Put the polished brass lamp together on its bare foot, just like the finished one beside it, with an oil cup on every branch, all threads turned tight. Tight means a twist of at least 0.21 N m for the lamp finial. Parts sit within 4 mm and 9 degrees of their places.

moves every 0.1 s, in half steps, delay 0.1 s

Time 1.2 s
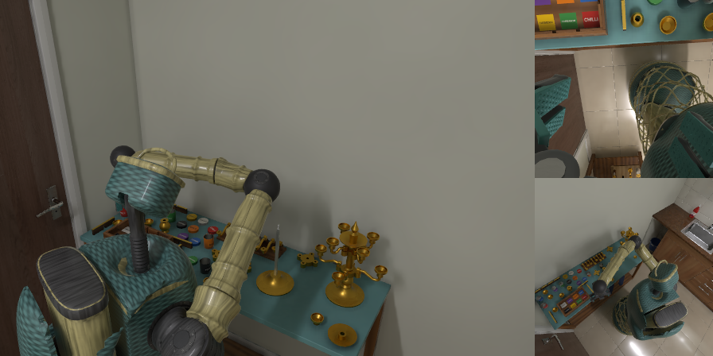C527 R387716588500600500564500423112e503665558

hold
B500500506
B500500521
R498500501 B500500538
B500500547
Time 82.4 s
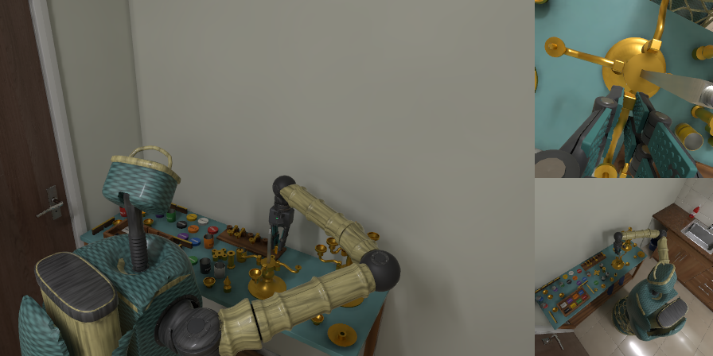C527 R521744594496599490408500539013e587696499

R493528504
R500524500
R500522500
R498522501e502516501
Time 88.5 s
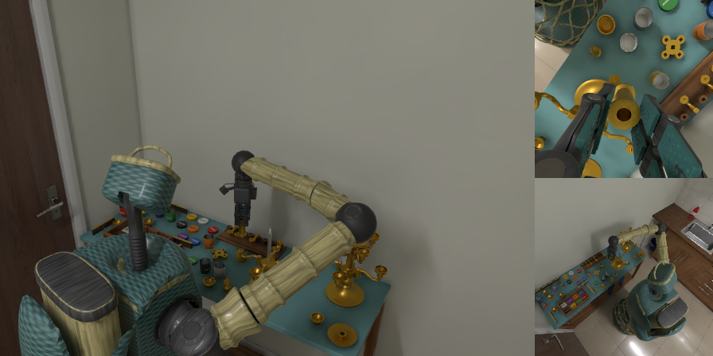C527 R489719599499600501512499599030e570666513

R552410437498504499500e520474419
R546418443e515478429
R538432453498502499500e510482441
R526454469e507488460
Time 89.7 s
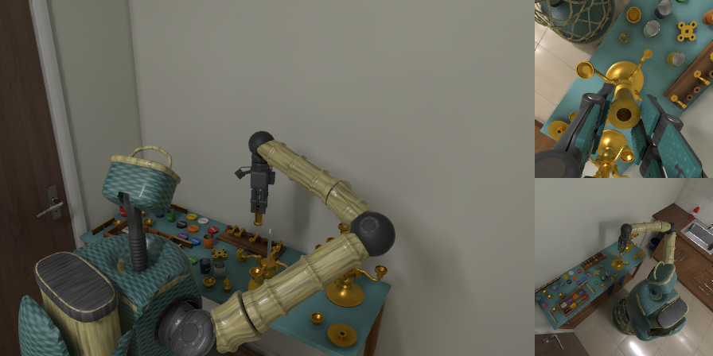C527 R503695582500600500515500599030e575659489

R545506512
R551510512e516522489
R538520508e515524494
R520528503
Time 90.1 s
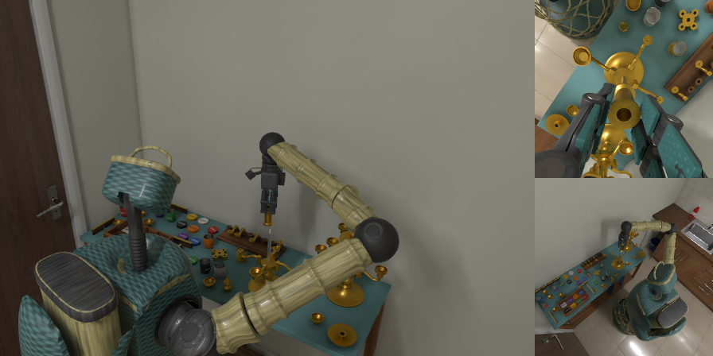C527 R512698584499600500515500599030e578662487

R504528501
R498524501
R498522501
R500522500
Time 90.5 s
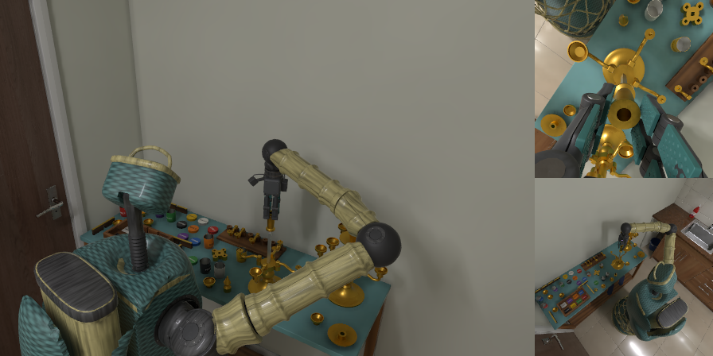C527 R513704584500600500515500599030e580665486

R500522500
R498526501e507516504
R498538501e510522505
R500556500e512528505
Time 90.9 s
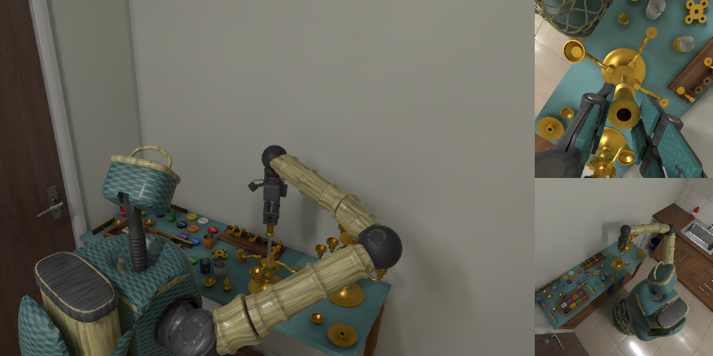C527 R513710584500600500515500599030e581667487

R499566498e511528503
R500570500e512530505
R500572500e512530505
R498572501e512534507
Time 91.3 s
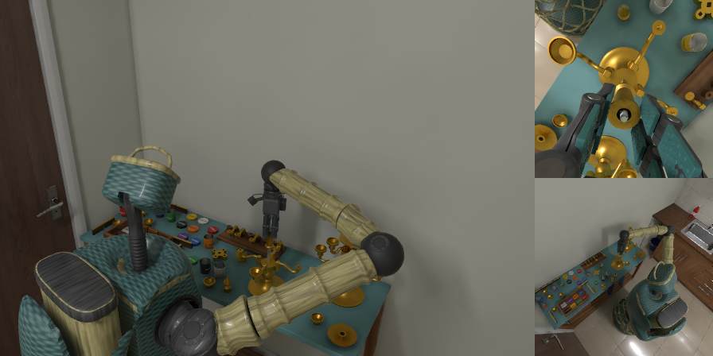C527 R514724584500600500515500599030e583674487

R500568500
R500560500
R499542498
R498524501
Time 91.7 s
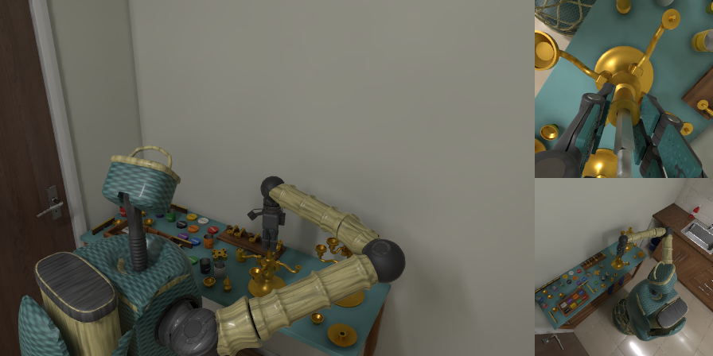C527 R514739584500600500515500599030e586680489

R498508501
R498500501
hold
hold
R500500500500500500511
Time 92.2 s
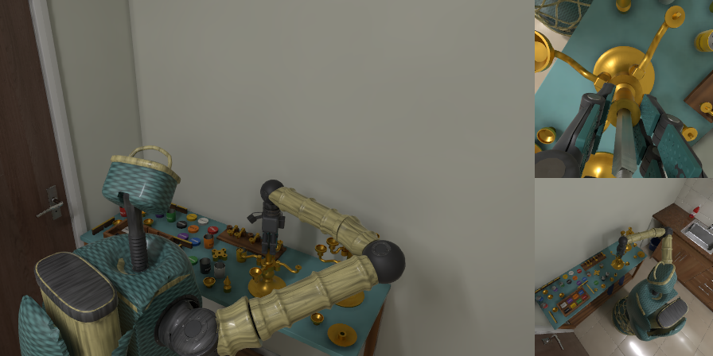C527 R513741584500600500515500599030e586681489

hold
hold
hold
R498492501
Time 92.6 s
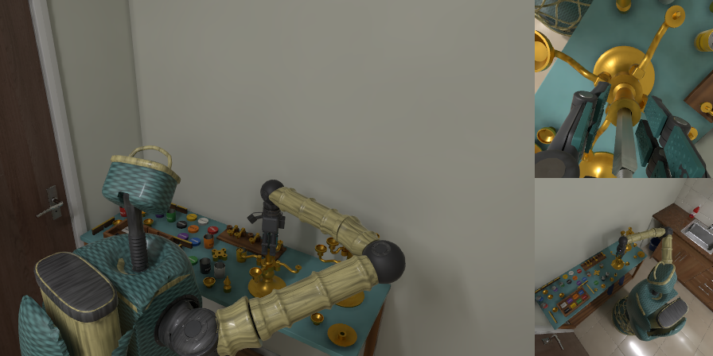C527 R514741584500600500515500599042e586681489

R498480501e498496501
R496462501500502500500e494488502
R490448501498504501500e490476503
R471452502500510500500e483468513
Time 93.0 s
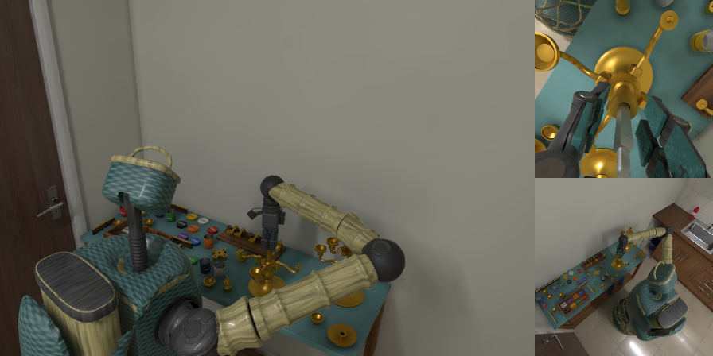C527 R513735584500600500516500599042e585680489

R450476506500520500500e477470530
R430504516500532500530e471472550
R412524528500542500500e461470572
R403536539498550501500e452472587
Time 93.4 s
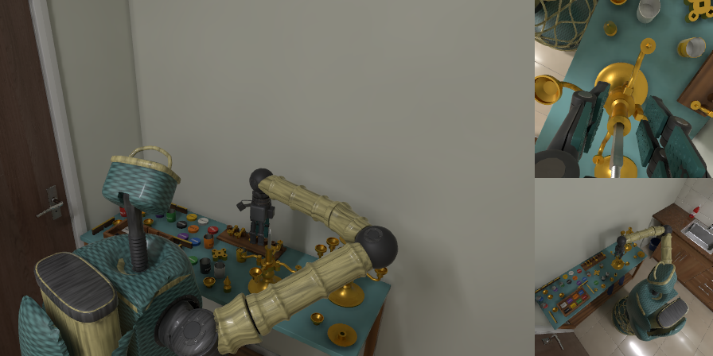C527 R501732587500600500534500594050e581673495

R404546549498554501500e446478595
R415556560500554500500e443486598
R427560569502552499500e444494593
R436564573502552501500e445504589
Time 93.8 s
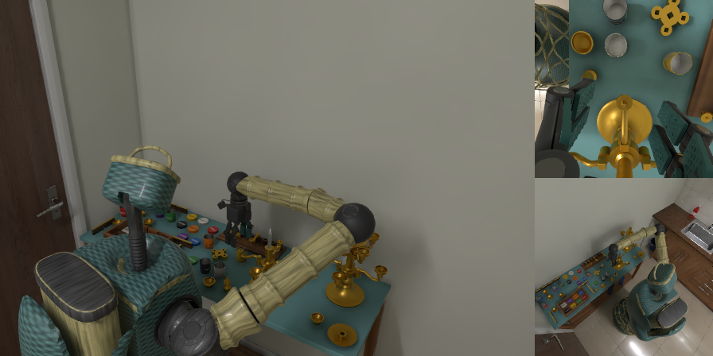C527 R482742598501600499567500574071e569668515

R444568579501550502500e444512587
R451570581501548502500e444518585
R453570581502548501500e444520579
R458560571502542499500e447520570
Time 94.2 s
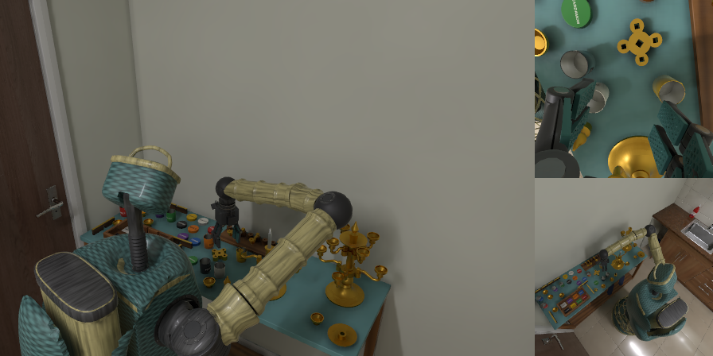C527 R472755613500600499587501549071e557670534

R465550558502534499500e456520555
R475536543502526501500e468516539
R486524529502516501500e481510522
R494512516502508499500e491504511
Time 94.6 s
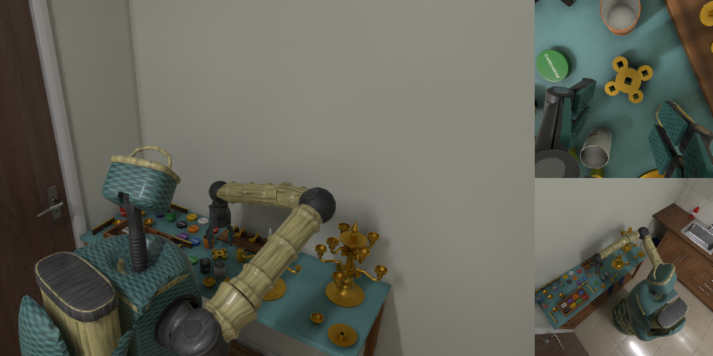C527 R464766627500600499597501522072e547674547

hold
hold
hold
R499512504
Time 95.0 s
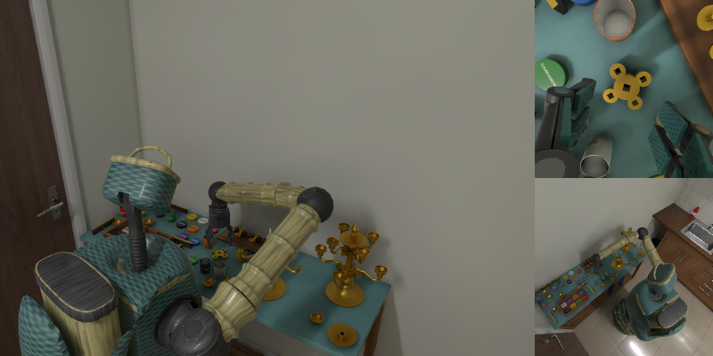C527 R463768628500600500598500520072e545674549

R497530511
R496550516e495530520
R498562513e496538522
R500562508e497534518
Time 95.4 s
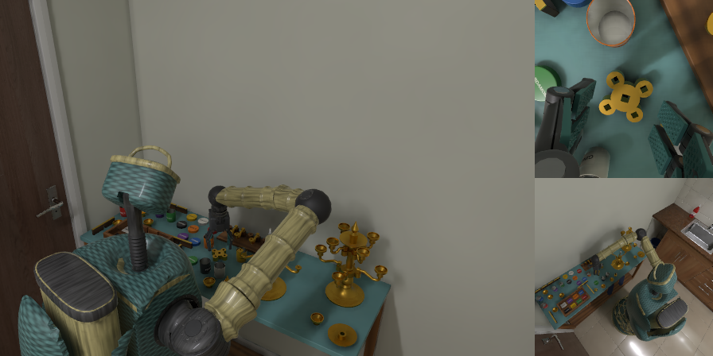C527 R463775630500600500598500520071e544678551

R499552502e498526513
R498532501
R499518498
R500506500
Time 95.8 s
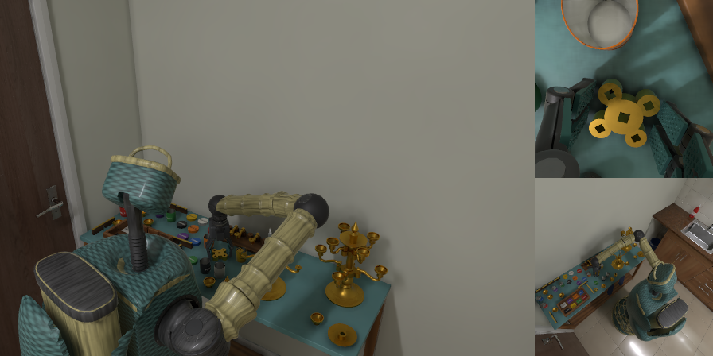C527 R463785631500600500598500520072e543684555

R500502500501502502460
R500500500500502500460
R500500500500500500460
R498500501500498500490
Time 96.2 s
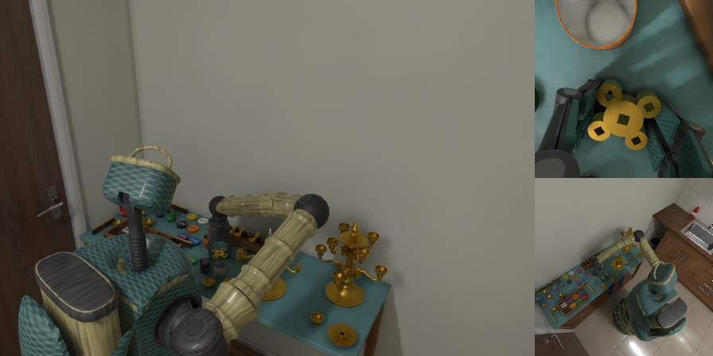C527 R463786631500600500598500520061e544684555

R500498500500500500490
R500494500500500500490
R500488500
R500476500
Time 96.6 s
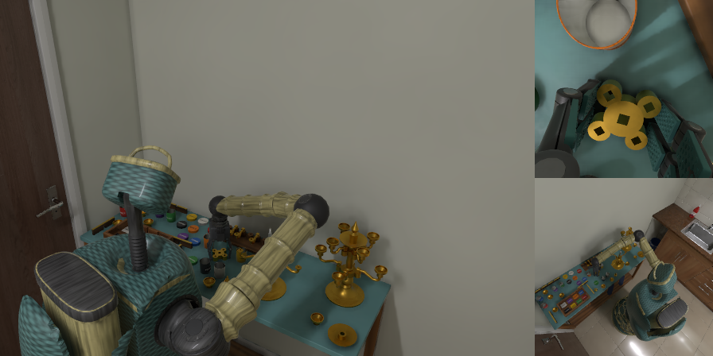C527 R463785631500600500598500520061e544684555

R500466500e502486493
R498448501e503480489
R502432499e503468482
R508408493500504500500e506454471
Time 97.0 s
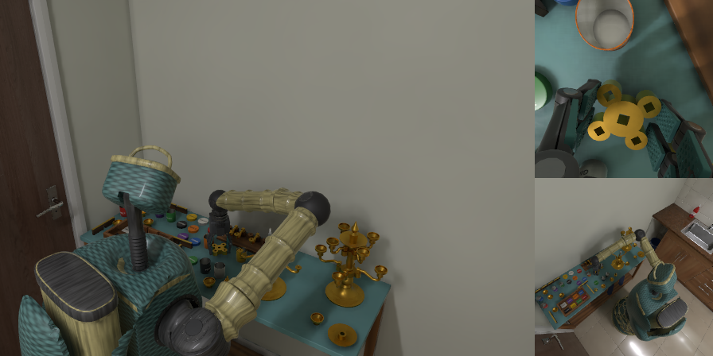C527 R463779631499600500598501520061e544681553

R519394486500508500500e513446461
R542396471500514500500e529444442
R564408456499520498500e543446425
R577414448500526500500e550450415
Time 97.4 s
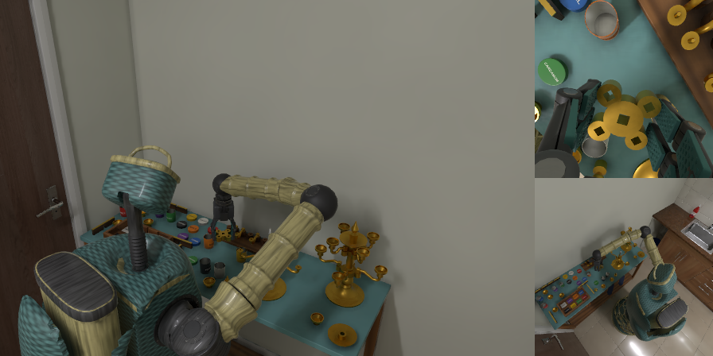C527 R469756627500600500599500512061e547670544

R580416445498528501500e549454411
R580418447498528501500e544456408
R580418445498528499500e540460407
R582416445498528499500e535462406
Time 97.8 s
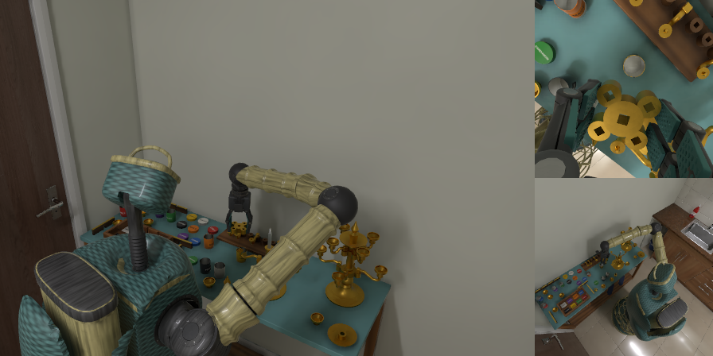C527 R486739615499600501600501492061e558660525

R582416445499528498500e532464403
R580418447499528498500e528468404
R579420448498526499500e524474410
R568430453498524501500e517480422
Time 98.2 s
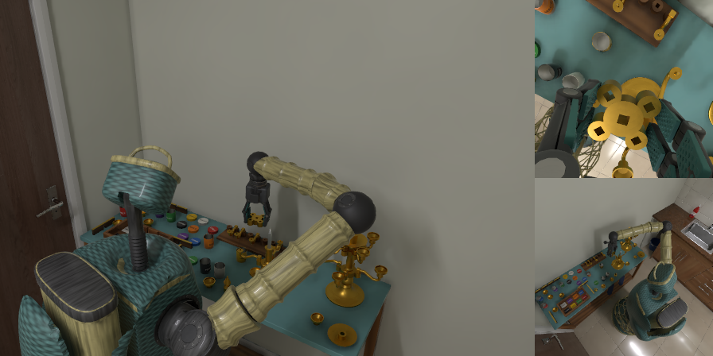C527 R501723605500600501597500474061e565652504

R556442463500520500500e513484436
R538458474499514498500
R525474484498508499500
R511488495
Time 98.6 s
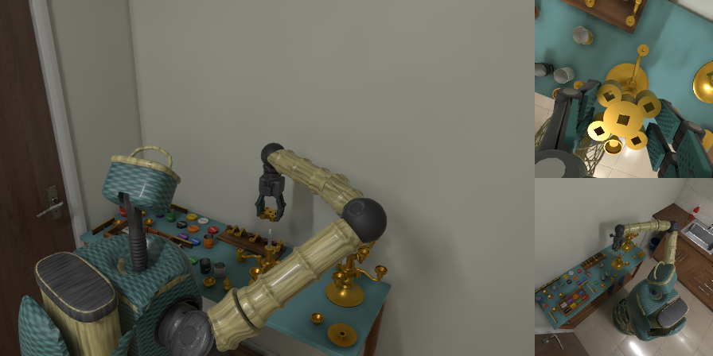C527 R513711596500600501592500460061e568649490

R502494499500502500500
hold
hold
R498500486
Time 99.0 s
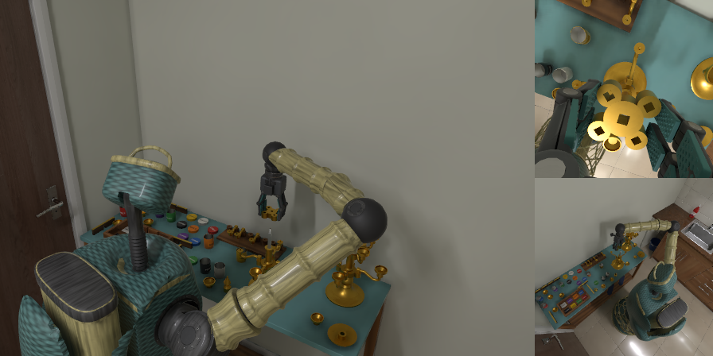C527 R514710595500600500591500459061e568648489

R498502471
R497504455
R495508447e519510457
R497518461501500502500
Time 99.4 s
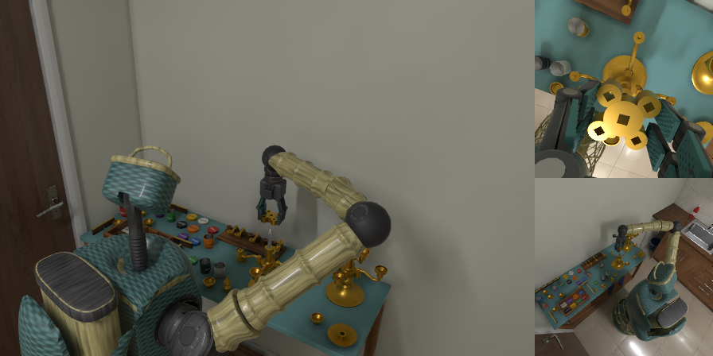C527 R514711588500600501591500459061e569648484

R499526482
R499526496
R498522501
R498520501
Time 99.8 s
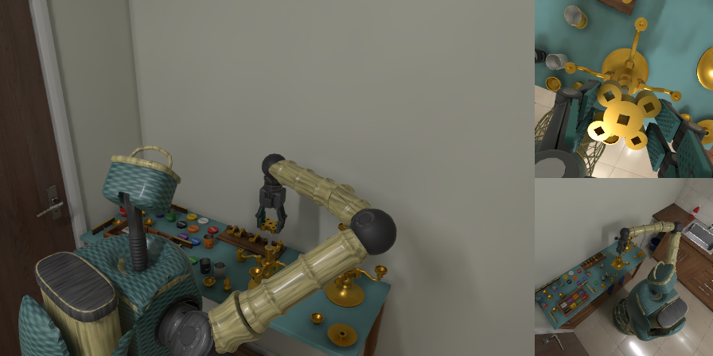C527 R513717585499600501591501459061e572651480

R500522500
R500522500
R498524499e508512506
R498534499e509518510
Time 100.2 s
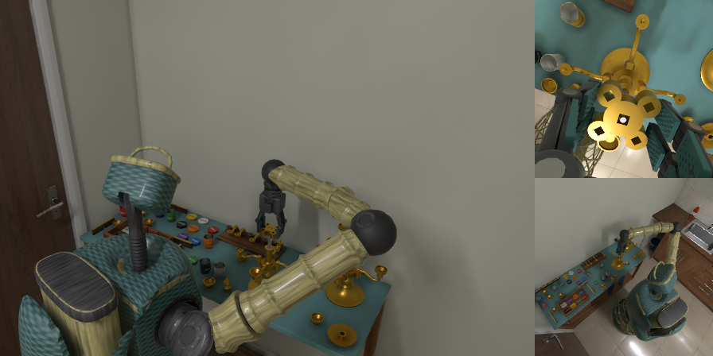C527 R513722585499600501591501459061e573652481

R500548500e509518510
R500556500e510520512
R498554501e510518512
R498538501e507514508
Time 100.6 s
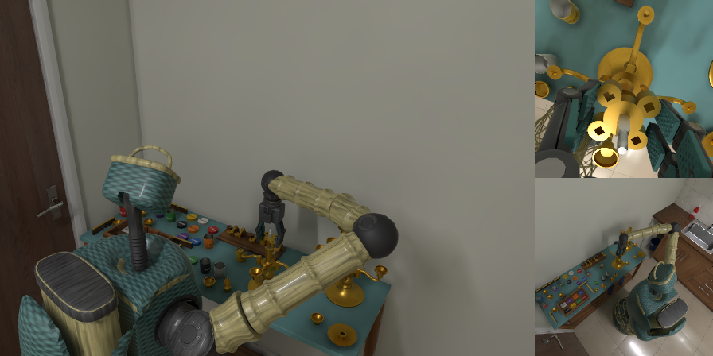C527 R513733585499600501591501459061e575656483

R499522498
R499508498
hold
R498498501
hold
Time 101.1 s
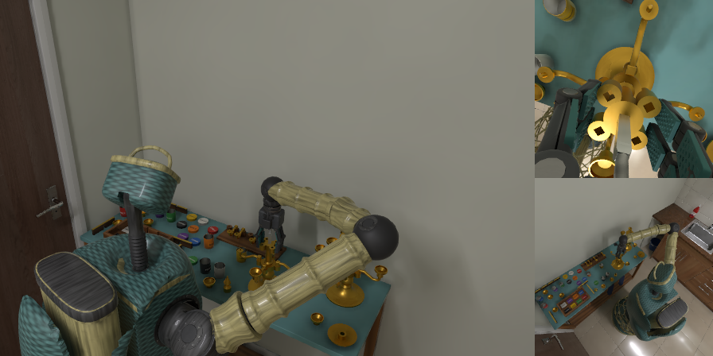C527 R513738584499600501591501459061e576658484

R498500501500500500510
R500500500500500500508
hold
hold
R498498501
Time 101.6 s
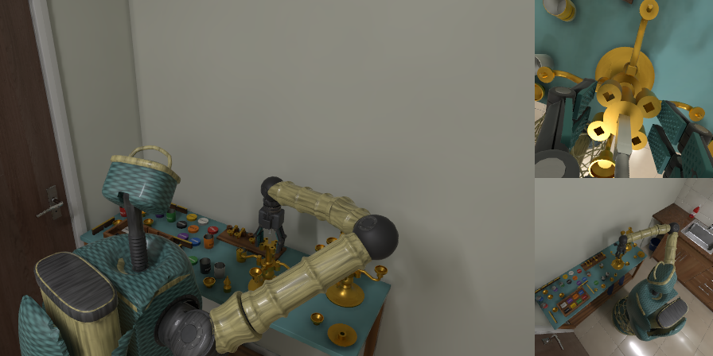C527 R513738585499600501591501459069e576658484

R498486501
R500468500
R500436500e490480488
R497410505e486472487
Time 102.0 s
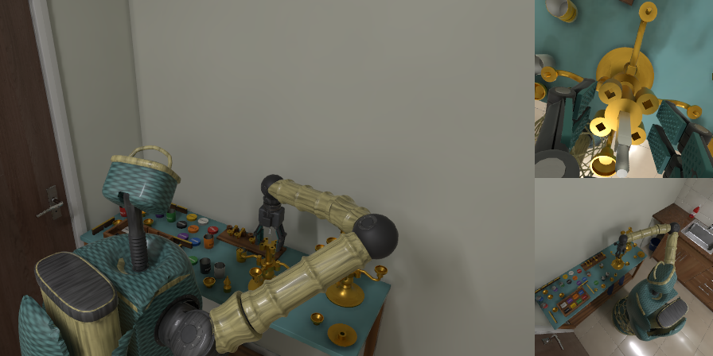C527 R513734585499600501591501459069e575657483

R495396518e476464497
R493396531499502498500e470462511
R488422551e468470534
R483456570502502499460e469478557
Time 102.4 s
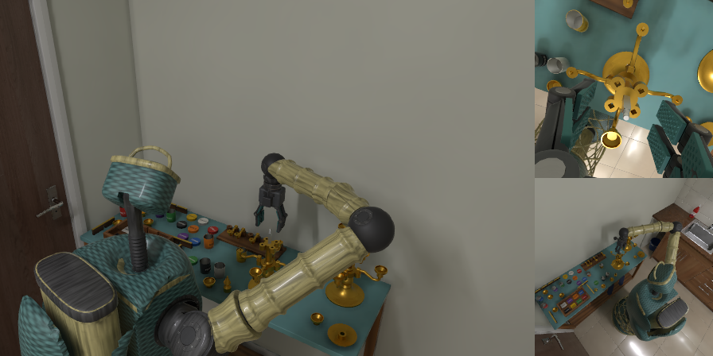C527 R513714588499600501591501459069e571650483

R478500590502502499460e469492580
R476534603503504497460e469506594
R476562603503504497469
R476576597504504499500
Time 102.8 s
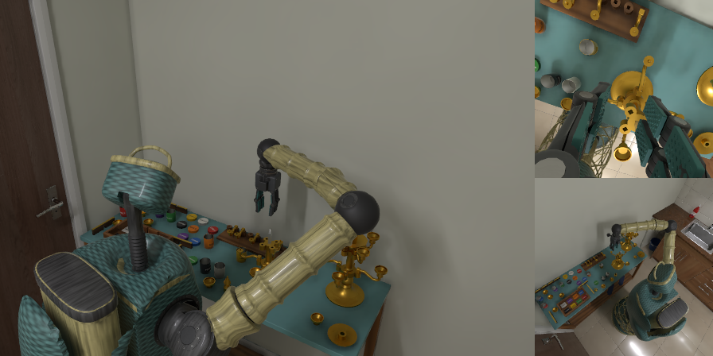C527 R509711605500600502590501457029e564648499

R478588588504504499500e478532588
R480594583506504498500e480540583
R482600580506504498500e479544579
R483600576505504496500e477546578
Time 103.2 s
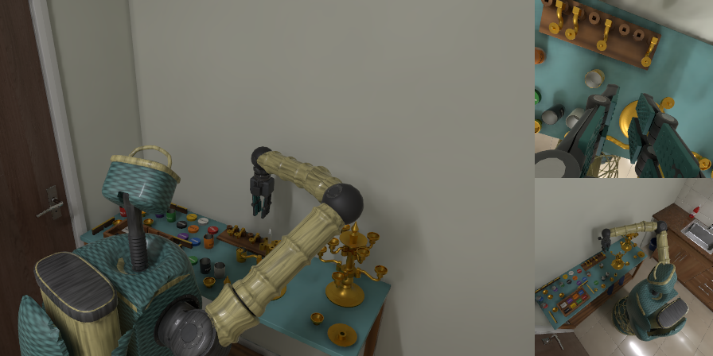C527 R504728625501600504589500454023e559654518

R480598575e475548578
R480596575504504499500e472548575
R484586565506504498500e473546564
R487574554e476540553
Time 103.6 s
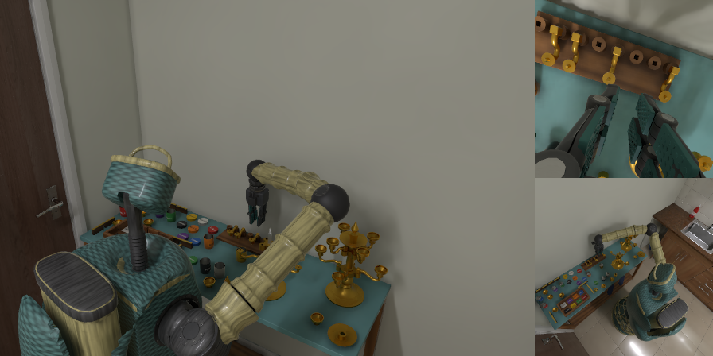C527 R501749641503600505588500452023e553664535

R490550538e483530536
R494532523e490518522
R498516509502502499500e496508509
hold
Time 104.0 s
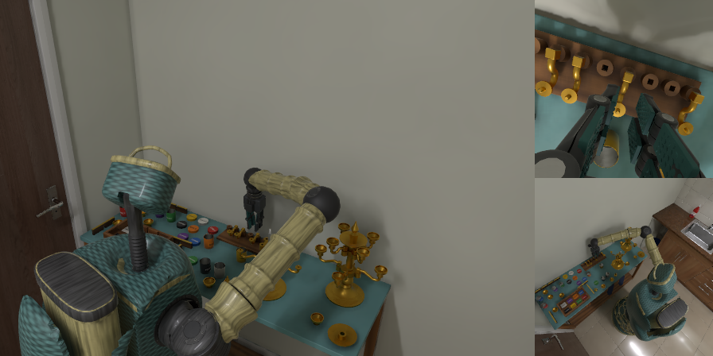C527 R499760650504600506587500451023e549671543

R498500501502500499500
hold
R500502500
R504510507
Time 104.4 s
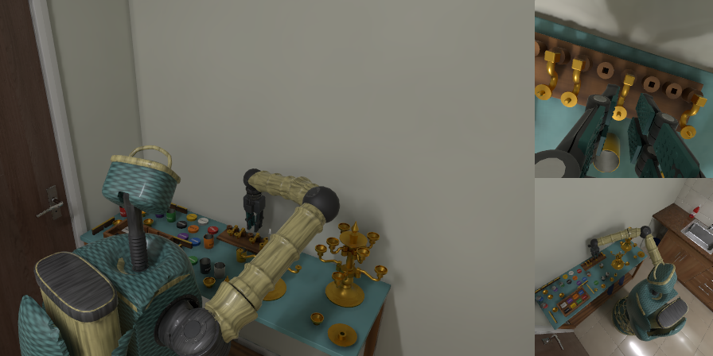C527 R499761650504600508587500451023e549671544

R508524514
R508542519
R507556517e501536518
R505554509e503534516
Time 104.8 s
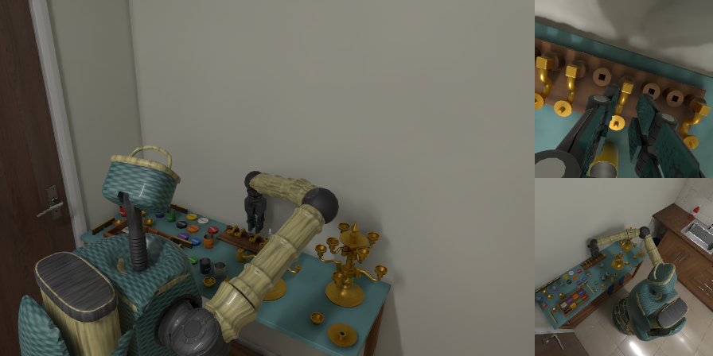C527 R500766653504600507587500451023e548674546

R502546501e503524510
R500528500e502514506
R498514499
R500506500
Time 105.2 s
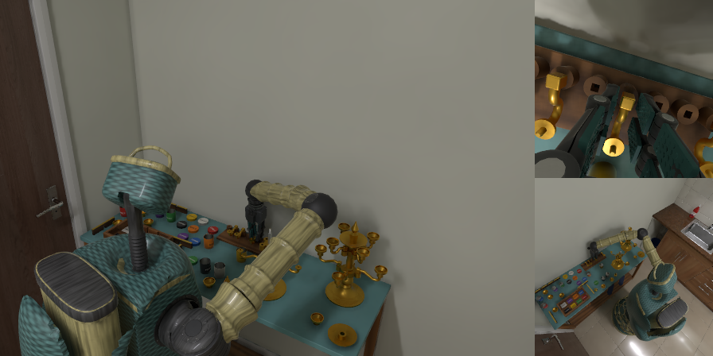C527 R501776654504600507587500451023e549679548

R500502500500500500477
hold
hold
hold
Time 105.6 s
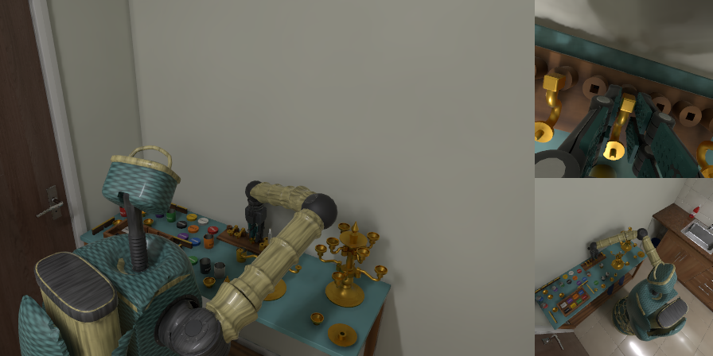C527 R501776654504600507587500451013e549680549

hold
R499494498
R499488498
R499482498
R498476499
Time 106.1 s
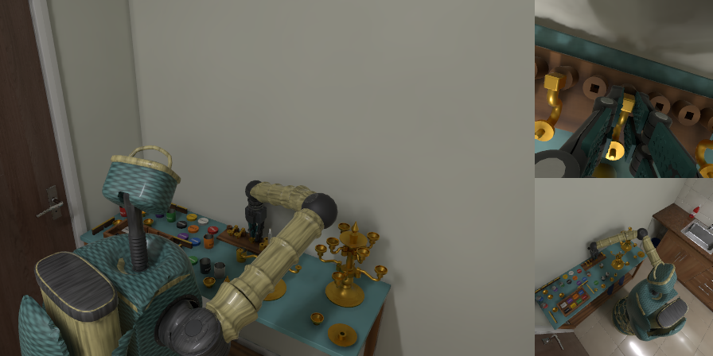C527 R501776654504600507587500451013e549679548

R498466499
R499454496e501480489
R499432488500502500500e503470480
R497416476498508501500e504454470
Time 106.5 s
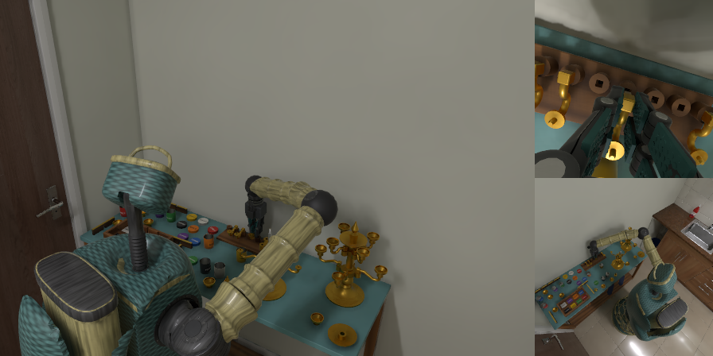C527 R500769654504600508587500451013e548675547

R493412446498518501500e507438454
R488420418496528501500e513430438
R487428400497534503500e516430427
R488430393495536504500e516432420
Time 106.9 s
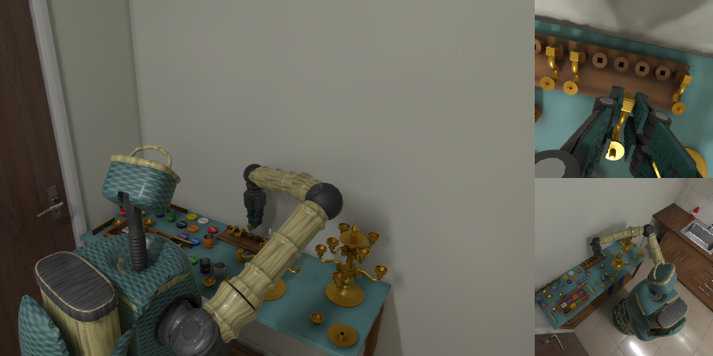C527 R499751643505600507580500440013e550663537

R485432392495538504500e514434419
R485432392495538504500e509436416
R485430392495538504500e506438413
R486432394495536504500e505444411
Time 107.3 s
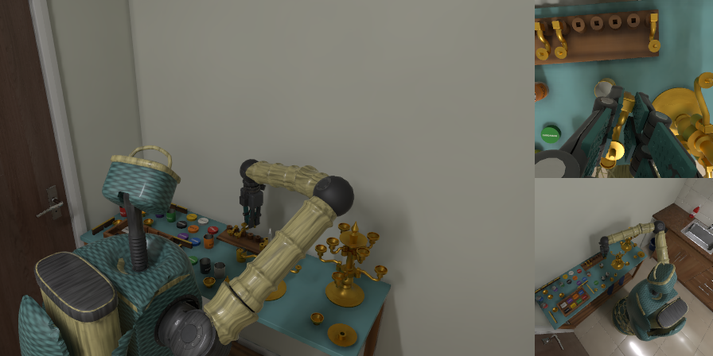C527 R496739623504600505564501423013e553648519

R488440408495532504500e504454422
R490452424495526504500e501464433
R494468450496518501500e499476454
R495480470498512501500
